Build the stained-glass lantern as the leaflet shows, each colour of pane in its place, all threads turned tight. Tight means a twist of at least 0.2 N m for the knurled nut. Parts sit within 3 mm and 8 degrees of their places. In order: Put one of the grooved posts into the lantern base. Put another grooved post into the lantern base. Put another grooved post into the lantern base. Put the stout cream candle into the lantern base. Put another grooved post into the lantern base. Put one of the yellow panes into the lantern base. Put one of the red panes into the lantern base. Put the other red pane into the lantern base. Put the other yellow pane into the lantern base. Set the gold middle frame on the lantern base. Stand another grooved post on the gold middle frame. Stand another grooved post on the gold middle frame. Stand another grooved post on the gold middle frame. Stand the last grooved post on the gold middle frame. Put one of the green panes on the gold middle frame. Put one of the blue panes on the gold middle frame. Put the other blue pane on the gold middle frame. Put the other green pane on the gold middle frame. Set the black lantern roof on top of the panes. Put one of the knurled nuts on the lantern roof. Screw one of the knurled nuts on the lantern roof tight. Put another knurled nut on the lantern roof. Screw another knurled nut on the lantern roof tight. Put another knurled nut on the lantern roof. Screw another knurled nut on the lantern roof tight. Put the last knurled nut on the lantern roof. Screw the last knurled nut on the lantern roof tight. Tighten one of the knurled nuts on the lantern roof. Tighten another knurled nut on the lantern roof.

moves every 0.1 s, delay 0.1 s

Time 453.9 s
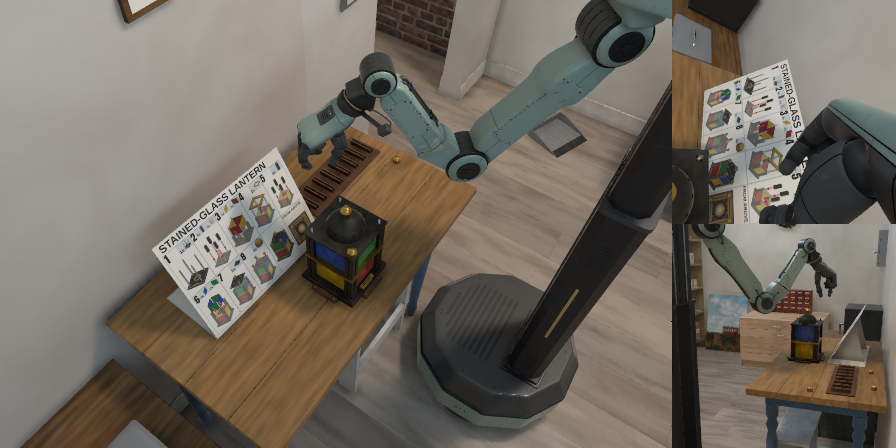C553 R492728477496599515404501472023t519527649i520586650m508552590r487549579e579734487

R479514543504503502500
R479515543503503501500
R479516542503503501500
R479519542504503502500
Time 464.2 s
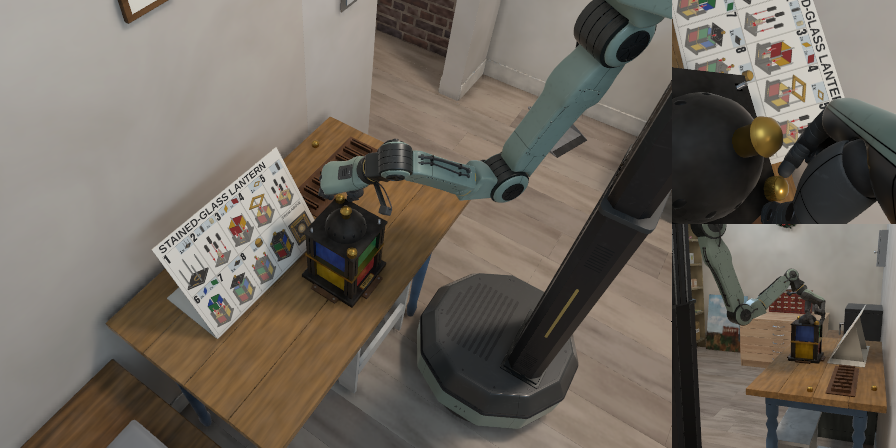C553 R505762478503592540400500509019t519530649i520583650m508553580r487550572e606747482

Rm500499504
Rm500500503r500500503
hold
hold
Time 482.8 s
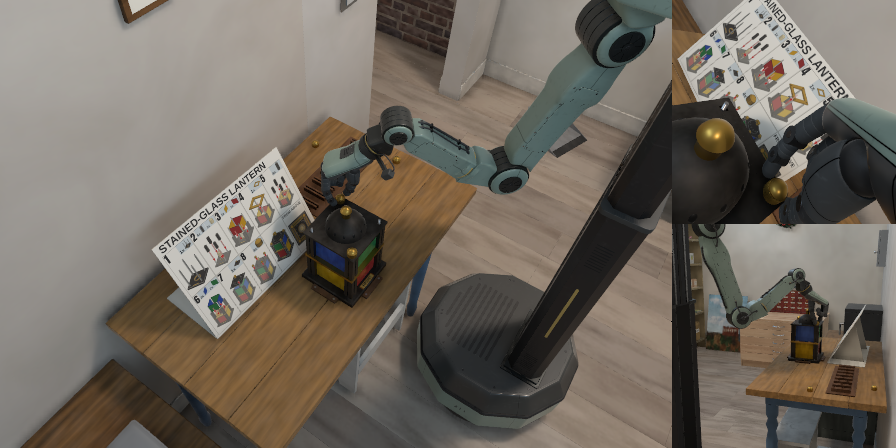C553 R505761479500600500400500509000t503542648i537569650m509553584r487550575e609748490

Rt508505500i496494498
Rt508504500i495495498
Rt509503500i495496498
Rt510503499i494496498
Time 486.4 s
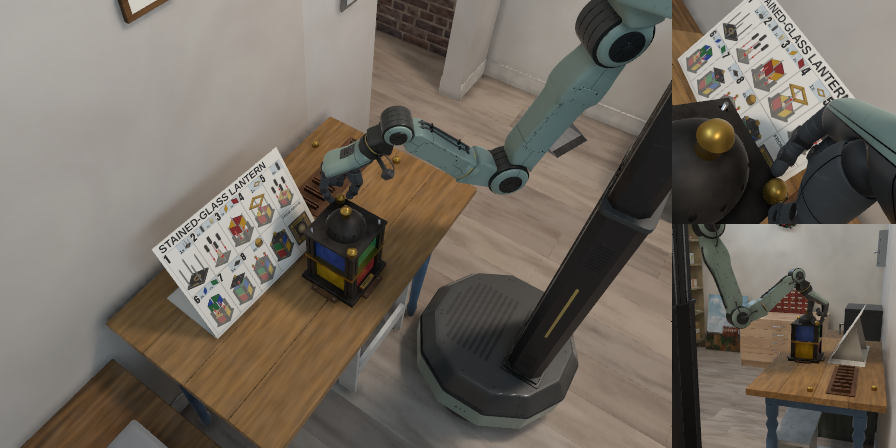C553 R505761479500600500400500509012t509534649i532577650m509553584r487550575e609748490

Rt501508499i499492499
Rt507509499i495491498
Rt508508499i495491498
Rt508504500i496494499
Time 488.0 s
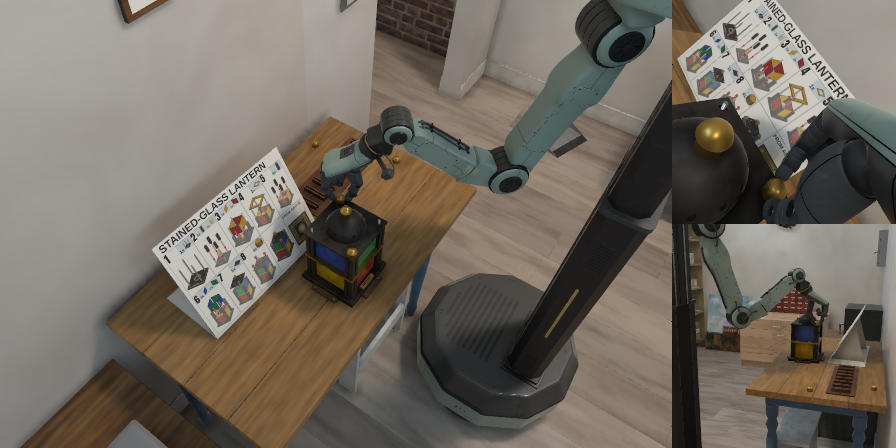C553 R505761479500600500400500509012t519534649i521577651m509553584r487550575e609749490

Rt487504500i513497500
Rt485508500i514493500
Rt490509499i509492499
Rt498509499i502492499
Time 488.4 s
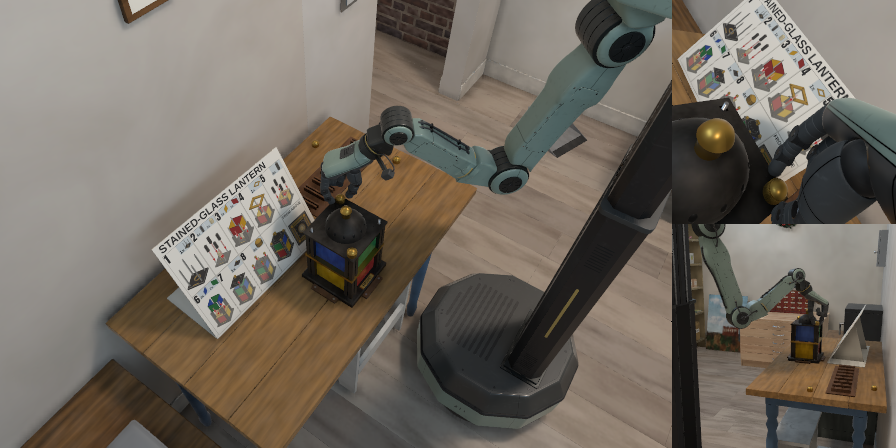C553 R505761479500600500400500509010t506535649i534575651m509553584r487550575e609748490

Rt505509499i497491498
Rt508509499i495491498
Rt508505500i496494499
Rt508504500i496495498
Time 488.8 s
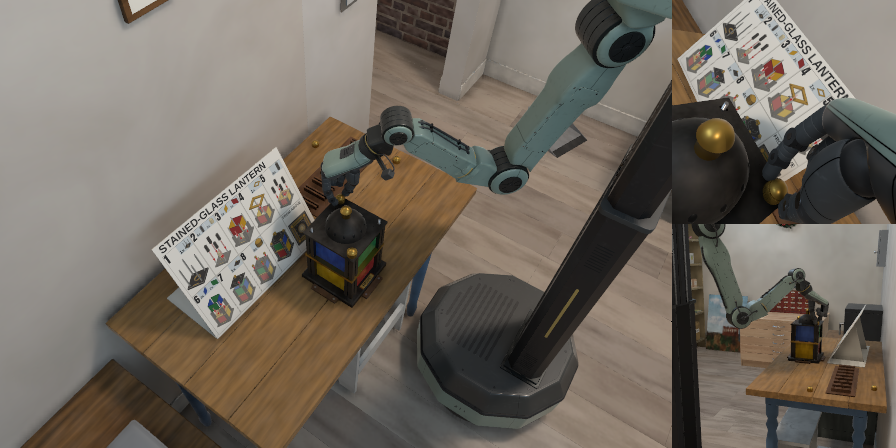C553 R505761479500600500400500509000t504544648i536568650m509553584r487550575e609748490

Rt509503500i495495498
R500501500t510503499i494496498
Rt511504499i494496498
Rt511505498i493495497
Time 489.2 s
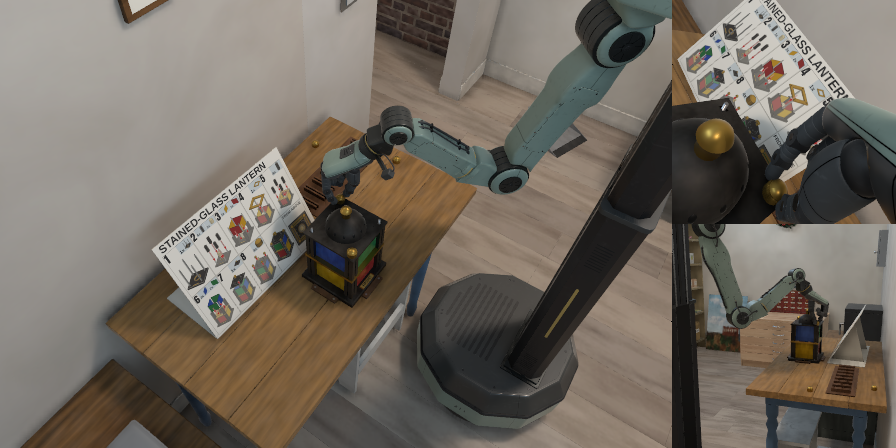C553 R505761479500600500400500509002t507540649i532570651m509553584r487550575e609748490

Rt512506498i494494497
Rt511507498i494493498
Rt509508498
Rt504499500i498501500
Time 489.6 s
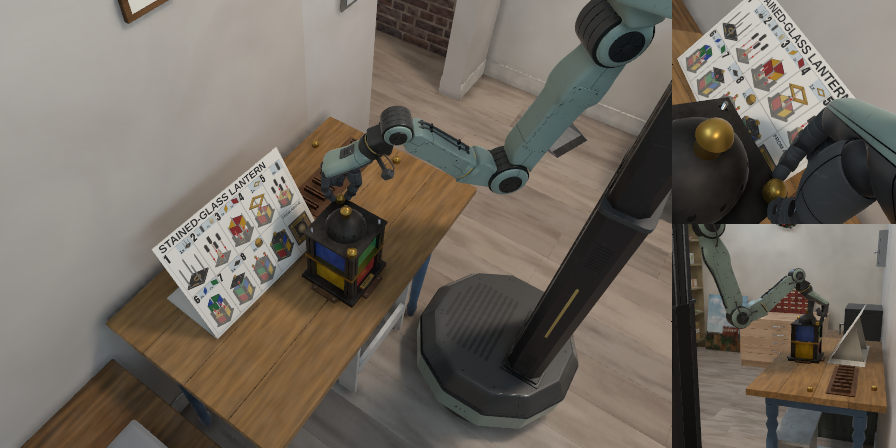C553 R505762479500600500400500509009t516536649i523574651m509553584r487550575e609749490

Rt501496500i499504500
Rt500496500i500504500
Rt496498500i505503500
Rt489502500i511499500
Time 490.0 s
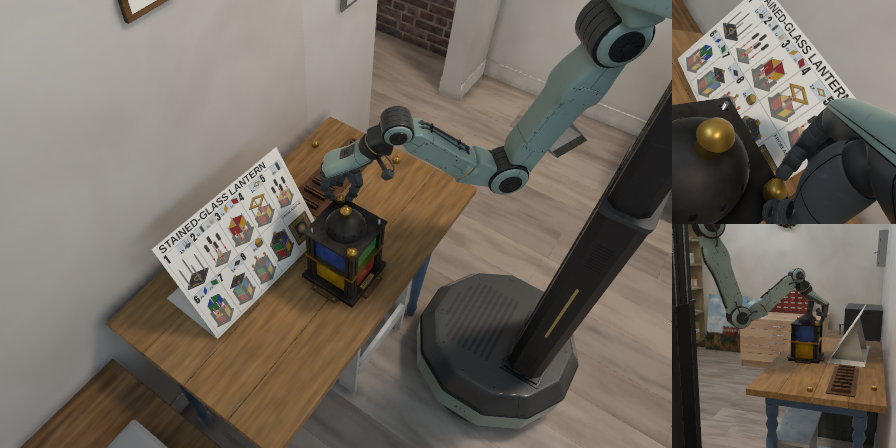C553 R505762479500600500400500509014t519533649i521578651m509553584r487550575e609749490

Rt485506500i514494500
Rt487508499i512492499
Rt495508499i505492499
Rt502509500i498492499
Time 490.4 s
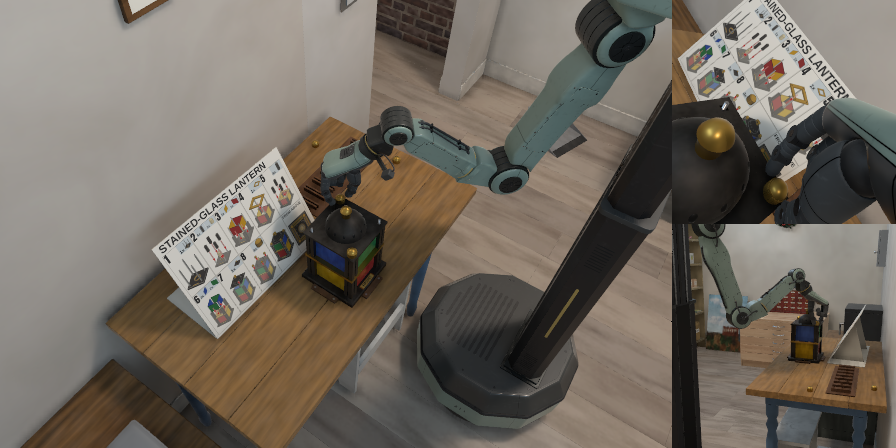C553 R505762479500600500400500509007t503537649i536573651m509553584r487550575e609749490

Rt507510499i494491498
Rt508506500
Rt508504500
Ri496495498
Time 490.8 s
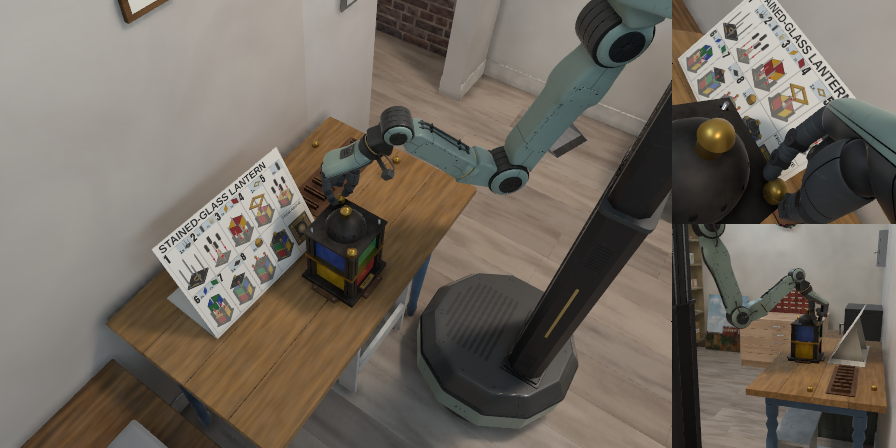C553 R505762479500600500400500509000t504544648i535568650m509553584r487550575e609749490

Rt509504499i495496498
Rt511504499i494496498
Rt511504498i493495498
Rt512505498i494494498
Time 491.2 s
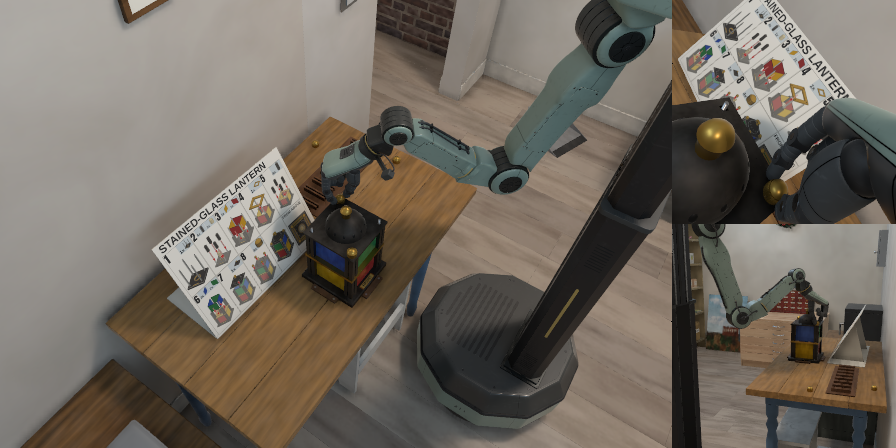C553 R505762479500600500400500509003t508540649i531571651m509553584r487550575e609749490

Rt511507497i494493497
Rt510508497i496493497
Rt505500500i497501500
Rt503497500i499503500
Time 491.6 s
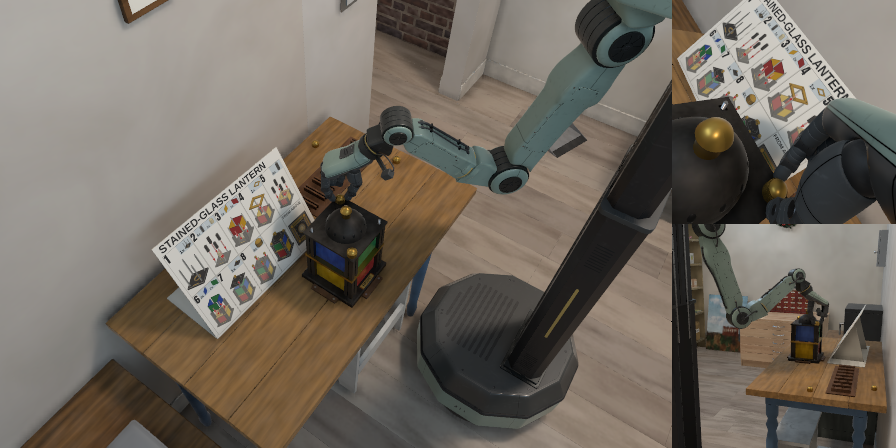C553 R505762479500600500400500509009t517536648i522574650m509553584r487550575e609749490

Rt501496500i499505500
Rt498497500i502503500
Rt491500500i508500500
Rt486505500i514495500
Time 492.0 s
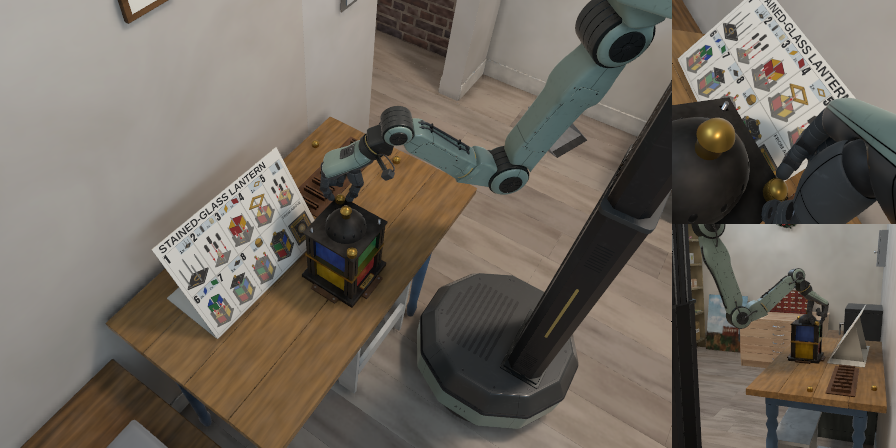C553 R505762479500600500400500509015t519532649i521579651m509553584r487550575e609749490

Rt485508500i514492500
Rt491509500i508492500
Rt500509500i501492499
Rt506509499i495491498
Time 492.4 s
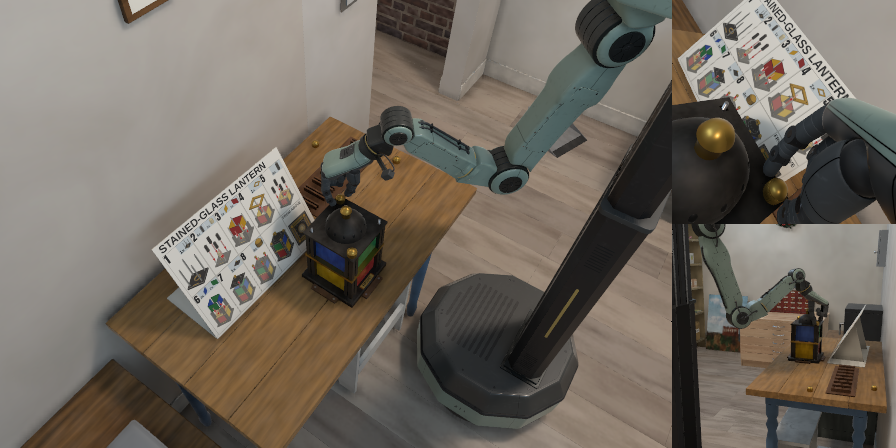C553 R505762479500600500400500509005t502539649i538572651m509553584r487550575e609749490

Rt508509499i494491498
Rt508504499i496495498
Ri496495498
Rt509503500i495496498
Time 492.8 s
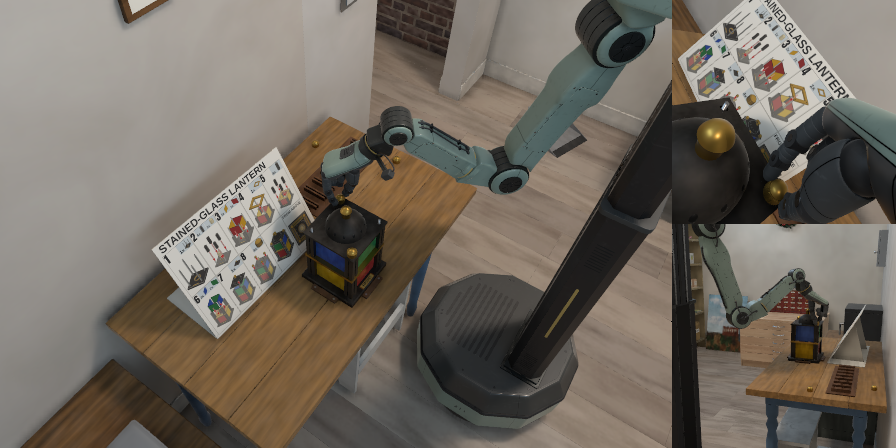C553 R505762479500600500400500509000t505543648i535568651m509553584r487550575e609749490

Rt510504499i494496498
Rt511504498i494496497
Rt511505498i493495497
Rt511507498i494494497
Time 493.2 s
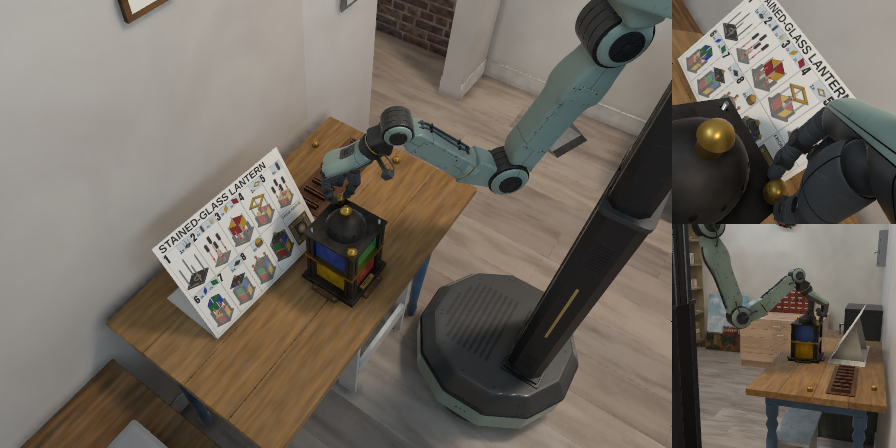C553 R505762479500600500400500509005t510539649i529572651m509553584r487550575e609749490

Rt510508498i495493498
Rt508509498
Rt503498500i498502500
Rt502495500i500504500
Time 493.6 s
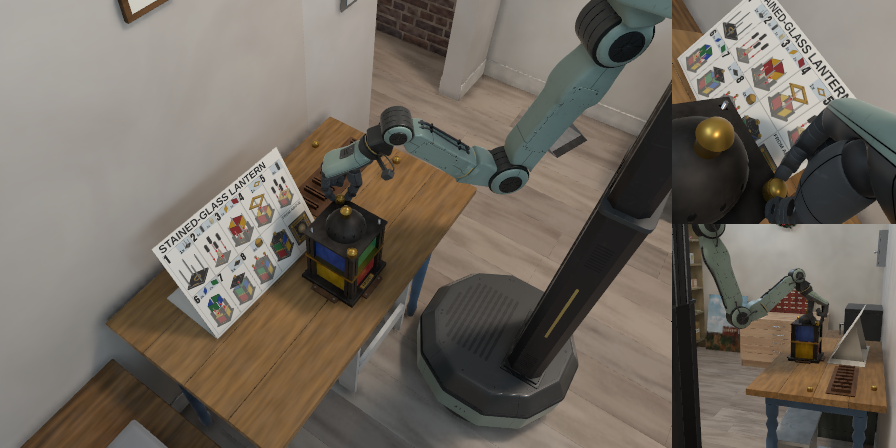C553 R505762479500600500400500509009t518536649i521575651m509553584r487550575e609749490

Rt500496500i501504500
Rt495498500i506502500
Rt488503500i512498500
Rt484507500i514493500
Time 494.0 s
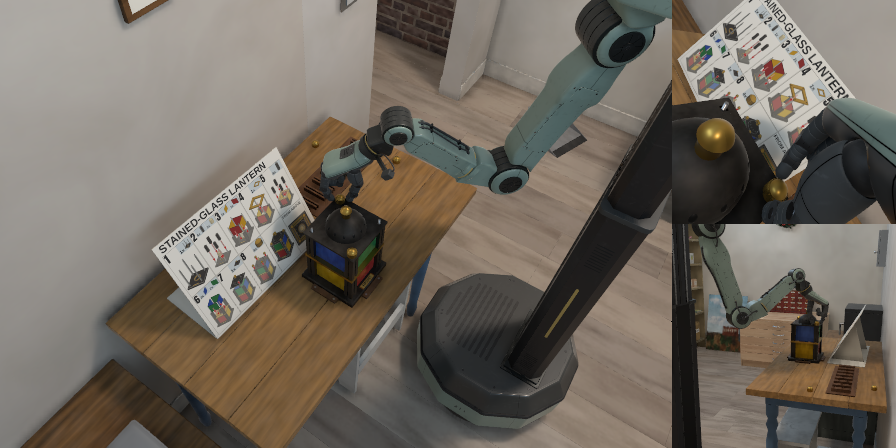C553 R505762479500600500400500509015t517532649i523579651m509553584r487550575e609749490

Rt488509500i510492500
Rt496509499i503492499
Rt504509499i497491498
Rt508509499i495491498
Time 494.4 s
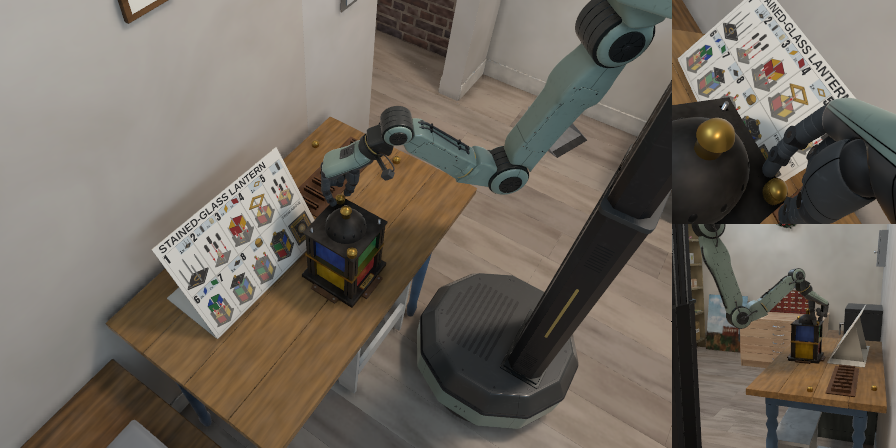C553 R505762479500600500400500509002t502541649i537570650m509553584r487550575e609749490

Rt508505500
Rt508504500i496495499
Rt508503499i495495498
Rt509503499i494496498
